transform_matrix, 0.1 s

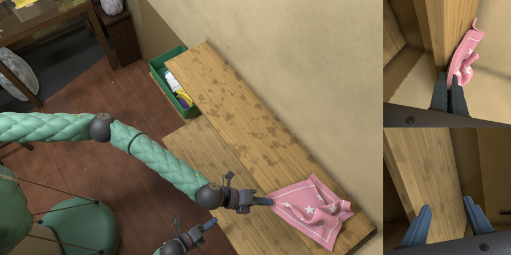R 728 -471 864, 95 4 -31, 31 1 95, 50. L 894 -539 1127, 77 -56 -31, 25 -18 95, 3. Base. Camera 595 -554 2079, 23 37 -90, 83 -55 -2
right matrix: -0.038 0.313 0.949 0.728 0.999 0.009 0.038 -0.471 0.003 0.950 -0.313 0.864; gripper: 0.050
left matrix: 0.585 0.254 0.770 0.894 0.811 -0.181 -0.556 -0.539 -0.002 0.950 -0.312 1.127; gripper: 0.003
base: 0.000 0.000 0.000

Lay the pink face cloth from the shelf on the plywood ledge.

right matrix: -0.039 0.313 0.949 0.728 0.999 0.009 0.038 -0.471 0.003 0.950 -0.313 0.864
left matrix: 0.585 0.254 0.770 0.894 0.811 -0.180 -0.557 -0.533 -0.003 0.950 -0.312 1.138
